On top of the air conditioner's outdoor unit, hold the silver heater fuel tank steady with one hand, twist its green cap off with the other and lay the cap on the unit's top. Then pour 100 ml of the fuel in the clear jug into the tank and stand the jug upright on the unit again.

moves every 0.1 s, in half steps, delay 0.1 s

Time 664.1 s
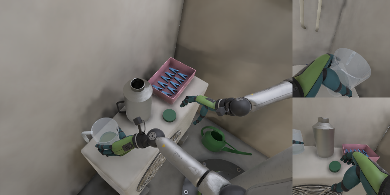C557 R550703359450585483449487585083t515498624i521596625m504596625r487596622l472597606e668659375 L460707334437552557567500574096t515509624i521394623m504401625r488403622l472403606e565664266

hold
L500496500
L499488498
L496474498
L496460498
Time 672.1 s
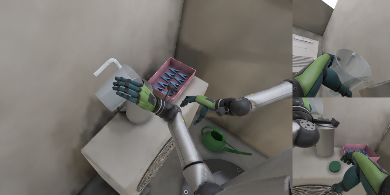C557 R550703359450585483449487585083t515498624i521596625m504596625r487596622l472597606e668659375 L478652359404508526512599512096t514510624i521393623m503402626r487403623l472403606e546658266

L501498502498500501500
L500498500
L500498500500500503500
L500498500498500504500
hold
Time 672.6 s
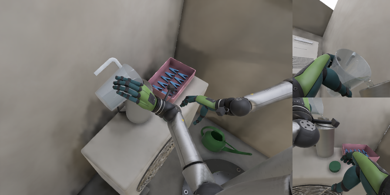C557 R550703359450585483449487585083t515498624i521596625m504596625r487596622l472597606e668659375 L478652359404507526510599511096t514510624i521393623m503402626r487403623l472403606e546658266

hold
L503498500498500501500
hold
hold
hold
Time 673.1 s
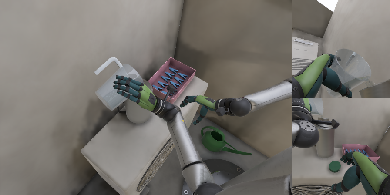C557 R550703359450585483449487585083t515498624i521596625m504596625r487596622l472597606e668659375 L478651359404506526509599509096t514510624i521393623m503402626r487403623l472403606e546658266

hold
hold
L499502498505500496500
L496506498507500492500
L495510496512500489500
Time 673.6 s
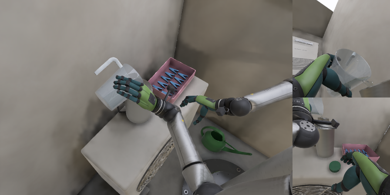C557 R550703359450585483449487585083t515498624i521596625m504596625r487596622l472597606e668659375 L478652359404507526510599510096t514510624i521393623m503402626r487403623l472403606e546658266

L495514494517500482500
L494512492520500480500
L494508492520500480500
L496506495513500488500
L499502498
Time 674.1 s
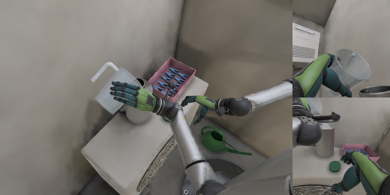C557 R550703359450585483449487585083t515498624i521596625m504596625r487596622l472597606e668659375 L476655357406517528525594525096t514510624i521393623m503402626r487403623l472403606e549659267

L500500500
L500500500500500500500
hold
hold
L496502495507500492500
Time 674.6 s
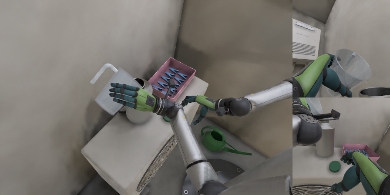C557 R550703359450585483449487585083t515498624i521596625m504596625r487596622l472597606e668659375 L476655357406519529527592527096t514510624i521393623m503402626r487403623l472403606e550659267

L490504490515500486500
L486506485520500480500
L484508482525500476500
L484510482526500475500
L484512482526498475500
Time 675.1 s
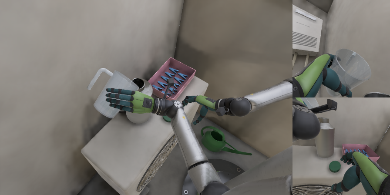C557 R550703359450585483449487585083t515498624i521596625m504596625r487596622l472597606e668659375 L473657354410528533540583540096t514510624i521393623m503402626r487403623l472403606e552660267

L484514482525498473500
L484514485525500473500
L485516484526500475500
L485520484525500476500
L486522485526500475500
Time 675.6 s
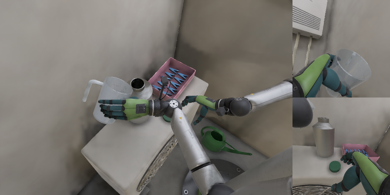C557 R550703359450585483449487585083t515498624i521596625m504596625r487596622l472597606e668659375 L469662350418540541557559557096t514510624i521393623m503401626r487403623l472403606e555662266

L486522485525498473500
L486532481525498473500e506502491
L485546474525498476500
L483566465523498477500
L483582460521496479500
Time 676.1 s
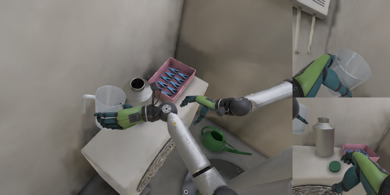C557 R550703359450585483449487585083t515498624i521596625m504596625r487596622l472597606e668659375 L465671346428547551567528568096t514510624i521393623m503401626r487403623l472403606e558662263

L482592456518494481500
L483592458518496484500e503500480
L488582461515496486500e498500481
L490568467512496489500
L494540482
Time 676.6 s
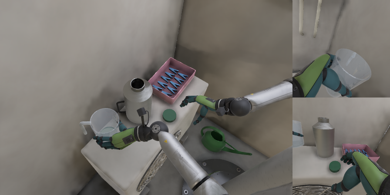C557 R550703359450585483449487585083t515498624i521596625m504596625r487596622l472597606e668659375 L461694335434549557567504574096t514510624i521393623m503401626r487403623l472403606e559663258

hold
hold
hold
L500516500
L500532497503500500500
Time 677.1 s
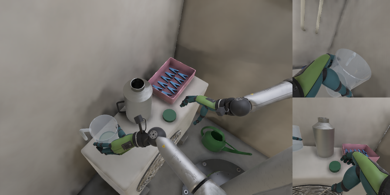C557 R550703359450585483449487585083t515498624i521596625m504596625r487596622l472597606e668659375 L460700333435549558567501574096t514510624i521393623m503401626r487403623l472403606e559663258

L500532497
L499522498
L500516500
L500512500t502469504i499515504m501510500
Lt501490503i500505502m500503500r500501500
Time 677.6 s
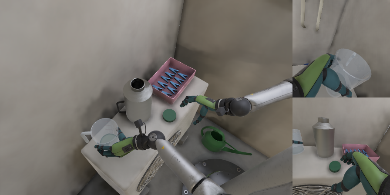C557 R550703359450585483449487585083t515498624i521596625m504596625r487596622l472597606e668659375 L460707333435548559567500574096t514510624i521393623m503401626r487403623l472403606e559663259

Lt500501500i500499500m500499500r500499500
Lt500501499i500499499m500499500r500498500l500499499
Lt500500499i500501500m500498500r500497500l500498499
L500502500501500502500t500500499i500500499m500497500r500497500l500497499
L500502500t500502498i500495496m500492499r500492499l500494497
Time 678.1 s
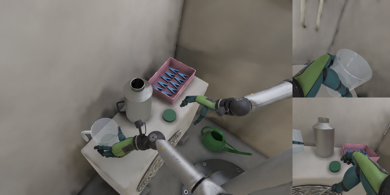C557 R550703359450585483449487585083t515498624i521596625m504596625r487596622l472597606e668659375 L460707333435549559567500574096t514516621i521390623m503400626r487401623l472402605e559663260

Lt500510494i500488490m500486494r500485494l500488492
Lt501514490i500486489m500484491r500482491l500484488
Lt500511493i500493495m501489493
Lt500504498i500500501m501493496r500493495l499492493
Lt500498502
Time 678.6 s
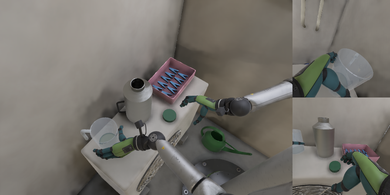C557 R550703359450585483449487585083t515498624i521596625m504596625r487596622l472597606e668659375 L460707333435548559567500574096t515529613i521377613m503382618r487382615l473388596e559663260

hold
hold
hold
hold
L510498490t500503498i500497497m500497497r500497498l500496497
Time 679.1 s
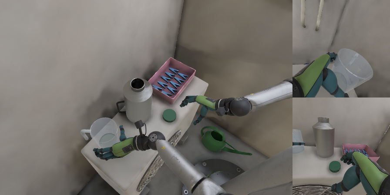C557 R550703359450585483449487585083t515498624i521596625m504596625r487596622l472597606e668659375 L460707333435548559567500574096t515526615i521381616m504380617r487380613l472386595e559663260

L523494480t500505497i500495496m500495496r500495496l498493493
R500500500 L534492469
L543488460499500498500t500502498l499496496e531502449
L554478452496500495500e538500434
L560464447494500492500e542496430
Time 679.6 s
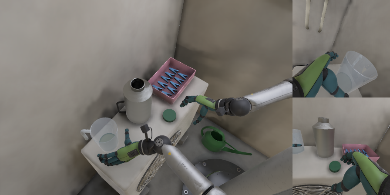C557 R550703359450585483449487585083t515498624i521596625m504596625r487596622l472597606e668659375 L467706326435549558567500574096t515531612i521376612m504375613r487375609l470379588e565664251

L559450445488500487500e538492431
L555440451484500482500e527488439
L545444461484500482500
L534454469486500485500
L520472483491500492500
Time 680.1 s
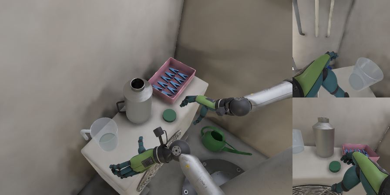C557 R550703359450585483449487585083t515498624i521596625m504596625r487596622l472597606e668659375 L483693312442563552567500574096t515531611i521376612m504375613r487375609l471379588e574662235

hold
hold
hold
hold
hold
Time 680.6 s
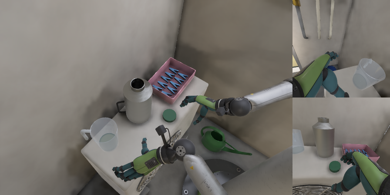C557 R550703359450585483449487585083t515498624i521596625m504596625r487596622l472597606e668659375 L485690310445567550567500574096t515531611i521376612m504375613r487375609l471379588e575661233

hold
hold
hold
hold
hold
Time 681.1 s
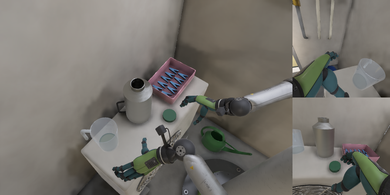C557 R550703359450585483449487585083t515498624i521596625m504596625r487596622l472597606e668659375 L485690310445567550567500574096t515531611i521376612m504375613r487375609l471379588e575661233

hold
hold
hold
hold
hold
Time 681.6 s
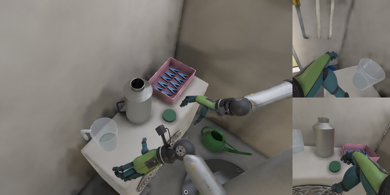C557 R550703359450585483449487585083t515498624i521596625m504596625r487596622l472597606e668659375 L485690310445567550567500574096t515531611i521376612m504375613r487375609l471379588e575661233

hold
hold
hold
hold
hold
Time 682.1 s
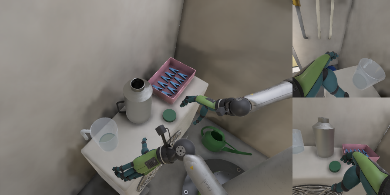C557 R550703359450585483449487585083t515498624i521596625m504596625r487596622l472597606e668659375 L485690310445567550567500574096t515531611i521376612m504375613r487375609l471379588e575661233

done
